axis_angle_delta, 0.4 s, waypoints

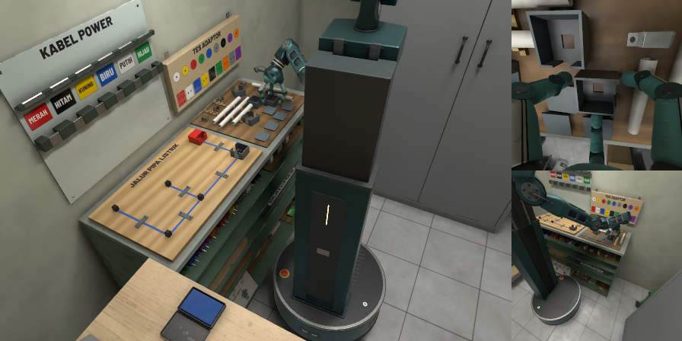R 402 450 888, -12 8 -99, 81 -57 -14, 75, tips 0 -46 152, 40 23 152, -39 23 153. Base. Camera -949 -163 1823, 64 35 -68, 42 -90 -6

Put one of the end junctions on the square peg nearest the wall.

position: 0.0 0.0 0.1; rotation: 0.64 -0.76 0.10 0.1; gripper: 6.3; thumb: 0.0 0.5 0.0; index: -0.5 -0.2 0.0; middle: 0.5 -0.3 0.0
base: 0.0 0.0 0.0
